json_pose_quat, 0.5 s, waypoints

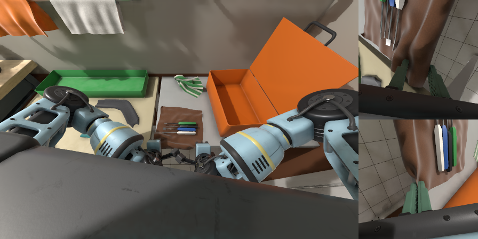R 371 -43 792, 65 11 -75, 74 14 66, 3. L 358 137 779, 64 12 -76, -75 -14 -65, 37. Base. Head 9 57. Camera 178 11 1309, 53 9 -84, 16 -99 0
{"right": {"position": [0.371, -0.043, 0.792], "rotation": [0.232, 0.598, 0.719, 0.268], "gripper": 0.003}, "left": {"position": [0.358, 0.137, 0.779], "rotation": [0.266, -0.722, 0.599, -0.221], "gripper": 0.037}, "base": [0.000, 0.000, 0.000], "head": [0.162, 0.999]}

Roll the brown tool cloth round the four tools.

{"right": {"gripper": 0.000}, "left": {"position": [0.355, 0.137, 0.792], "rotation": [0.267, -0.722, 0.599, -0.221], "gripper": 0.024}, "head": [0.161, 0.999]}
